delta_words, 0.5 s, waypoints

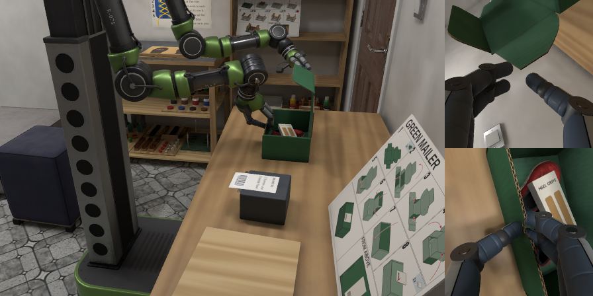R 139 511 1207, 50 82 28, 85 -40 -35, 0, tips 0 -4 142, 12 9 147, -12 9 146. L 306 382 1391, 23 17 -96, 56 78 28, 16, tips 0 17 145, 12 -15 147, -12 -17 146. Base. Camera 1378, -1 44 90, 100 1 0

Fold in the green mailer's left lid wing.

R down 10 tipleft 1t500517491i500478489m500481492 L right 25 down 25 away 5 tipaway 6 ccw 7 tipleft 24 close 2t500499500i500501500m500502501 B500500500
